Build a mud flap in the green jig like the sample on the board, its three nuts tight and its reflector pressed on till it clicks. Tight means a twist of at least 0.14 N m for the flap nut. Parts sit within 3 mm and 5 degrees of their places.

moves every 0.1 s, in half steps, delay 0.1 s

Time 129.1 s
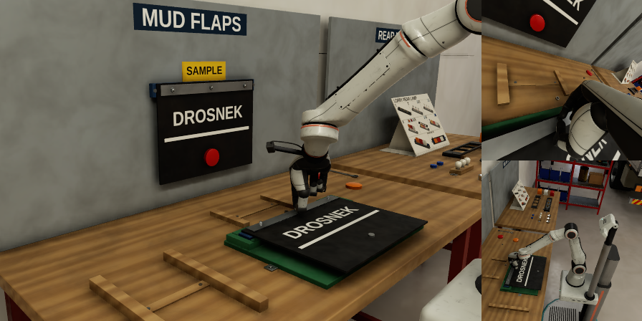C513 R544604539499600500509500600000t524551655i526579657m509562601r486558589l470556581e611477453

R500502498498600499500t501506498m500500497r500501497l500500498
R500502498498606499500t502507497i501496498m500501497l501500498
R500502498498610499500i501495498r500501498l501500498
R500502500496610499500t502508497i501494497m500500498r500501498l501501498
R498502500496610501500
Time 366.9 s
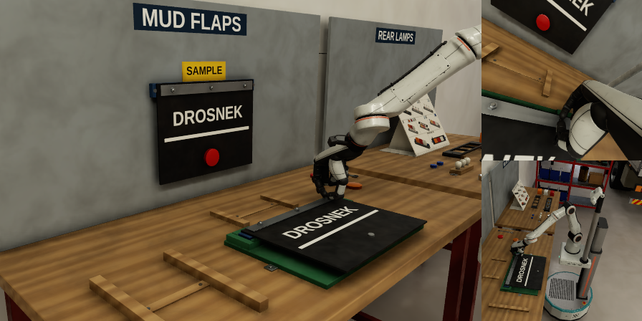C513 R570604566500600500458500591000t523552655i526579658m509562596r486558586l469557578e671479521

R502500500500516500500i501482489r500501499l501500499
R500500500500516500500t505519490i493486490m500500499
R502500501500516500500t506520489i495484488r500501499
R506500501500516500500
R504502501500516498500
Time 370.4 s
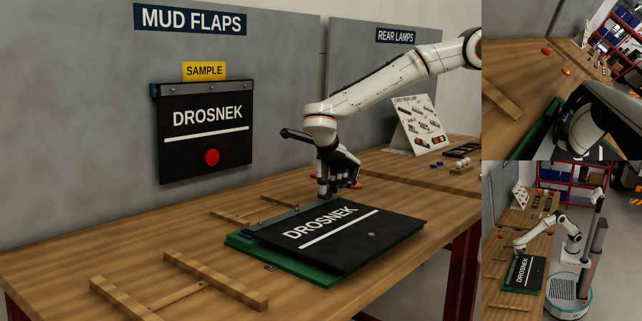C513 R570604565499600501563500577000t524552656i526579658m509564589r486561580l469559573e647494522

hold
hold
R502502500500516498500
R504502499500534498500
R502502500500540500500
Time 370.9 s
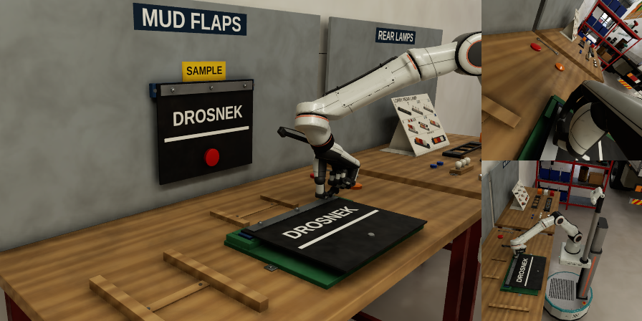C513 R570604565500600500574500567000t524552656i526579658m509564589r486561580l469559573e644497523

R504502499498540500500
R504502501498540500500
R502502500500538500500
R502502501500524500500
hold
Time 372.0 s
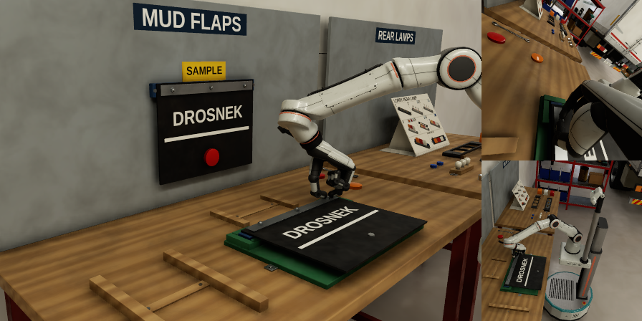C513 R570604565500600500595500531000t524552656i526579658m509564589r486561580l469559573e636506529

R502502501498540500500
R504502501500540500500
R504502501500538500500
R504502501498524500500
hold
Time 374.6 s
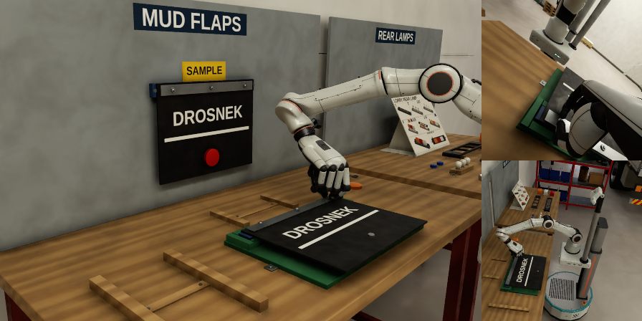C513 R569604564500600500566500425000t524552656i526579657m509564589r486561579l469559572e635515545

R502502501499524502500
R502502501499508502500
hold
hold
R502498500500500500500
hold
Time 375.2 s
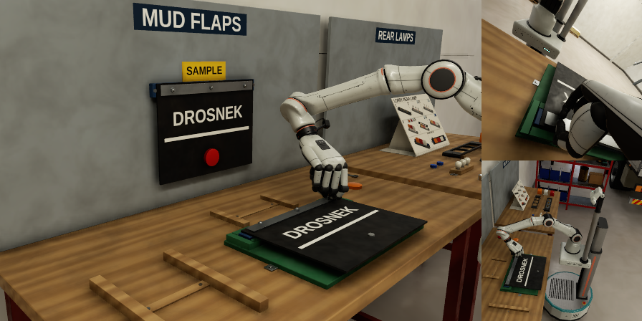C513 R569604564500600500554500416000t524552656i526579657m509564589r486561579l469559572e637513546

hold
hold
Rt503522488i503482490
R504500501t501504498i501497498
R505502503t500499500i498501500
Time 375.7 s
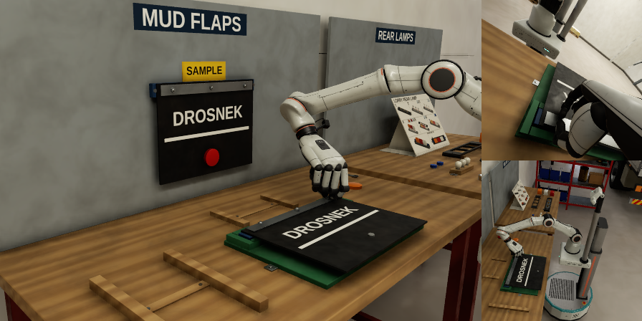C513 R569604564500600500554500416000t525552656i530579658m509564589r486561579l469559572e637513546

Rt500498500i496502500
Rt500497500i498503500
Rt500496500i499503500
Rt500496500i499505500m500499505r500498503l501498503
Rt500499499m500499508r501496505l500498505
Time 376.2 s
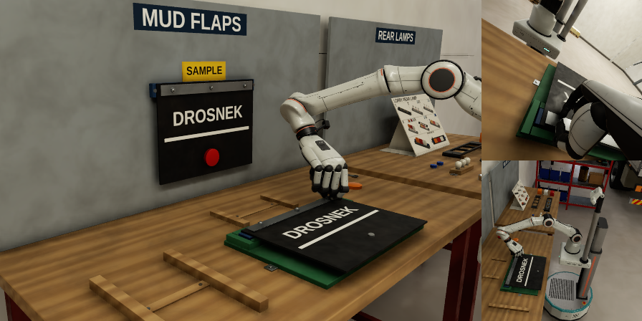C513 R569604565500600500554500416004t524548656i525583657m509564590r486561580l469559572e637513546

Ri500502499m499500508r501498509l501496506
Ri500500499m499501506r500499506l500498507
Rm500500503l501500505
Ri500499500m500500503r499500503l500501504
Rm500500503l501500503
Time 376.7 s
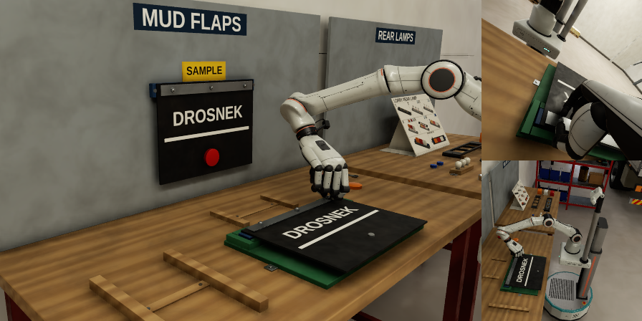C513 R569604565500600500554500416005t524548655i525586657m509563600r486558589l469556581e637513546

Rm500500503r500500503
Rm500500503r500500503l501500502
hold
Rm500499502r500499502
R504498499500494500500t500501499i500499499m500499502
R504498499500480500500t501504498i501496498m500499500r500500499l500500498
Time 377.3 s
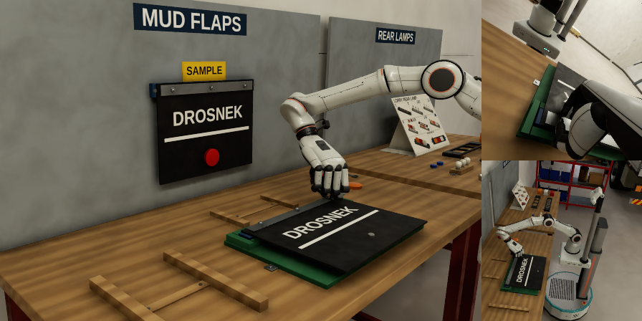C513 R569604565500600500554500416005t524548655i525585657m509563604r486557593l470556585e637513546

R504498499500462500500t500501500i500498500m500500501r500500499l500500499
R504498499500442500500t501504499i501495498m500500498r500501498l500500498
R503498497500424500500t501508497i501492496m500500495r500500496l501500496
R503500497502406500500t500499501i500501501m500500501r500500501l500500501
R504500499503398497500t499499501i499503502
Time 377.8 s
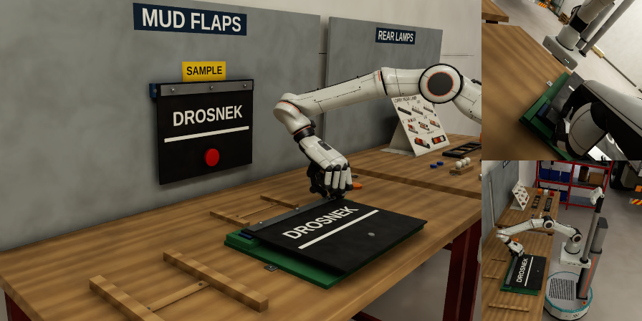C513 R569604565499600499584500446000t525551654i526581655m509562602r486557591l470556582e633516542

R504498499503390497500i499504502
R504496501503388497500i500501500
R504496501504390499500
R504496501504390499500
R502496501502390500500
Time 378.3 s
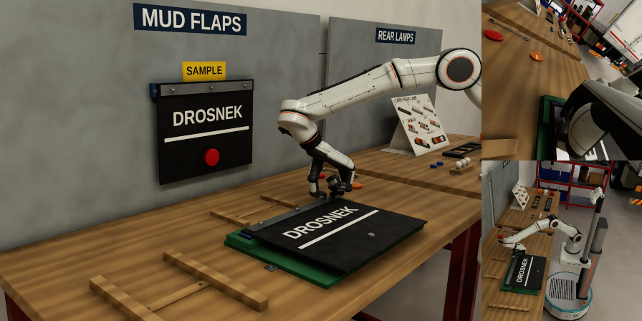C513 R570604565500600499591501541002t524550655i526584657m509562605r486557594l469556585e638504528

R502496501502390500500
R502496501502392501500
R502496500502396501500
R502496500502398501500
R502496501503400503500
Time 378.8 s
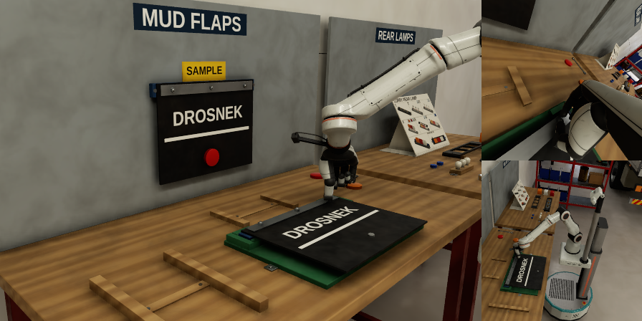C513 R570604566501600499515501599002t524549655i526584657m509562605r486557594l469556585e657486521

R502496501501402504500
R502496500500406502500
R502496500500432502500
R502496501499472504500t500501499
R502496501499494504500
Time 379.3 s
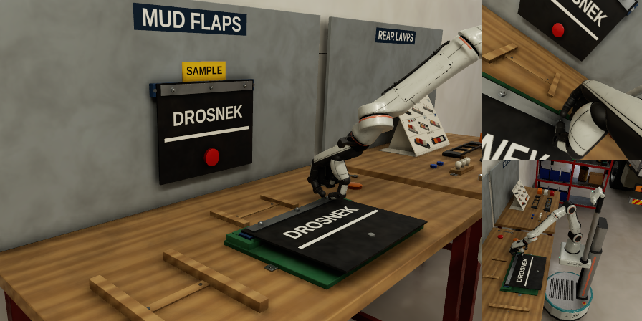C513 R570604566501600501437500577002t524549655i526584657m509562605r486557594l469556585e674478522

hold
R502498500
hold
R502498500t500499500i500499500
Ri500495500
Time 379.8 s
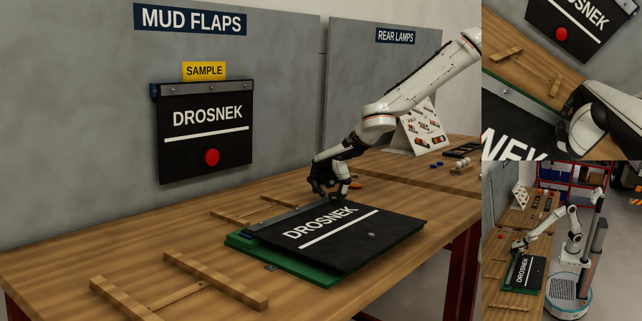C513 R569604566500600500435500576002t524550654i526584657m509562605r486557594l469556585e675477522

R502498500500502500500
R502498500500504500500i500495500
R502498500500504500500i500495500
R504498501500506500500i500495500
R504498501500508500500t501505499i501496498
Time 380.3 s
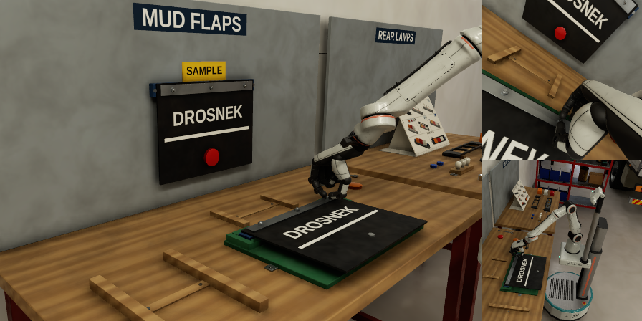C513 R569604566500600500437500577000t524549654i526578658m509562605r486557594l469556585e675477522

R504500499500510500500t502515494i503487491m500500497r500500497l501500497
R504500499500510500500t503525488i505478484m500499495r500500496l501501496
R504500499500510500500t504530482i506471478r500500496
R504500499500512500500m500500495r500500496l501501496
R504500499500514500500t505532481i507469477m500500495r500500496
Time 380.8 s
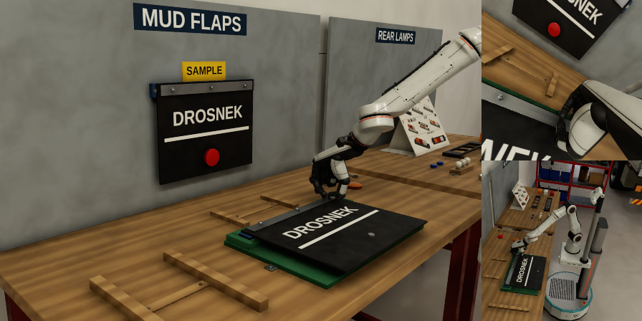C513 R570604566500600500444500583000t524551654i527578658m509561600r486557589l470557581e674478522

R502500500500516500500m500500496r500501496l501501497
R502500500500516500500m500500496r500501496l500501497
R504500499500516500500m500500496r499501496l500501497
R504500499500516500500m500500496r499501496l500501497
R504500499500516500500m500501497l500501497
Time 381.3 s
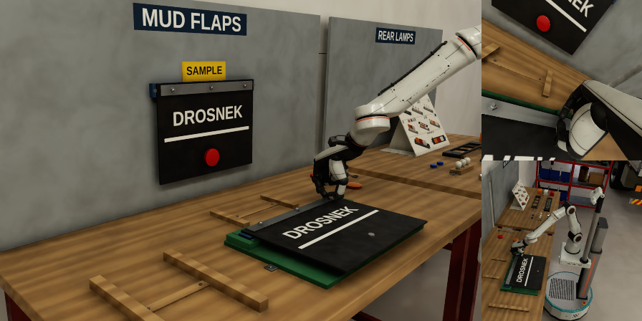C513 R570604566500600500457500590000t524551655i526579658m509561593r486558583l470558575e671479521

R504500501500516500500m500502498r500502498
R504500499500516500500
R504500499500516500500m500502498r500502498l500500499
R504500499500516500500
R504500499500516500500
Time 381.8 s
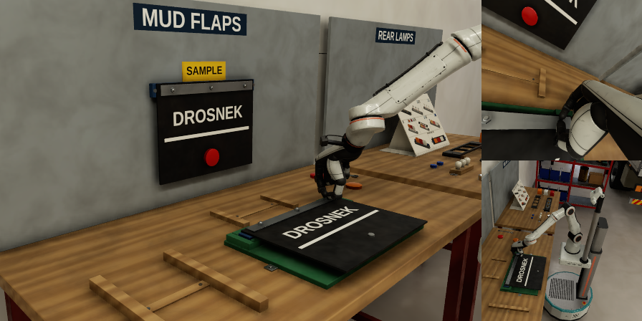C513 R570604566500600500471499596000t524551655i526579658m509564589r486560580l469559572e668480521

R504500499498516500500
R504500499498516500500
R504500499500516500500
R504500499500516500500
R504500499500516498500
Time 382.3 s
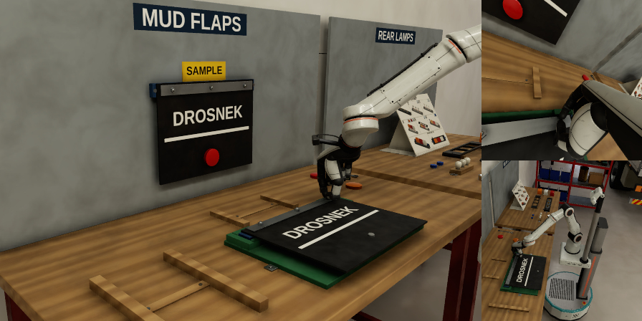C513 R570604566499600500486500599000t524551655i526579658m509564589r486561579l469559572e665481520

R504500499500516498500
R504500499500516500500
R504502499500516502500
R504502499500516500500
R504500499500516500500
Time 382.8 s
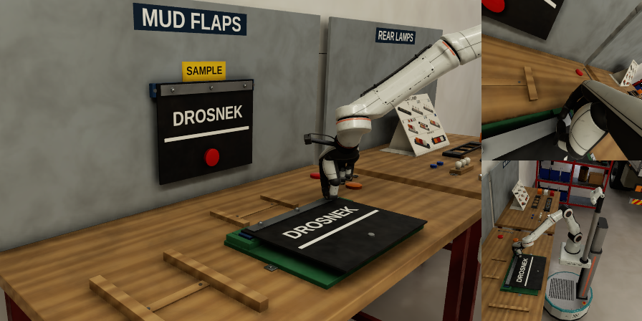C513 R570604566500600500501500600000t523551655i526579658m509564589r486561579l469559572e662483520

R504500499498516500500
R504502499498516500500
R504502499500516500500
R503500497500518500500
R503502497500518500500
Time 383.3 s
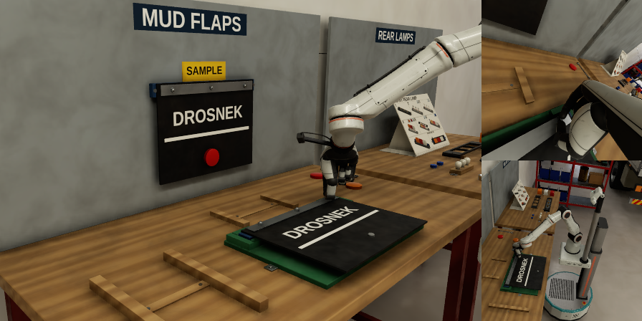C513 R570604566500600500516500599000t523551655i526579658m509564589r486561579l469559572e658485520

R504502499500512500500
hold
hold
R504502499500514500500
R503502497498526500500
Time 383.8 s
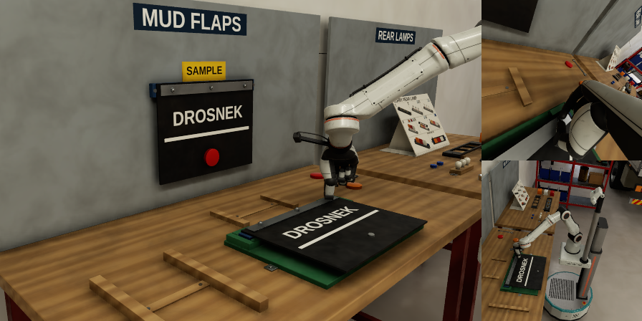C513 R570604566500600500523500597000t523551655i526579658m509564589r486561579l469559572e656486520

R503502497498532500500
R503502497500530500500
R503502497500518500500
hold
hold
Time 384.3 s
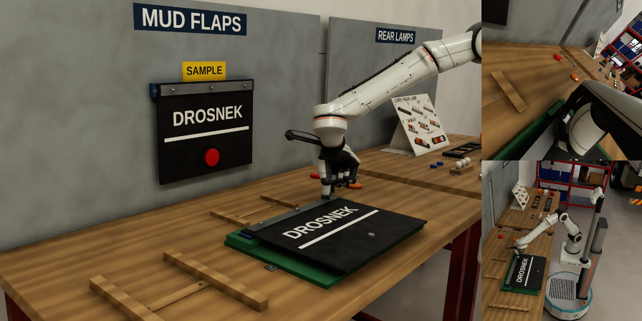C513 R570604566500600500543500590000t523551655i526579658m509564589r486561579l469559572e651490521

R504498499500500500500
hold
Rt508532480i507469477
hold
R504498499500500500500
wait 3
Rt505523487i504477485
R502500500500504500500t501507497i501493497
R501500498t500499500i500501500
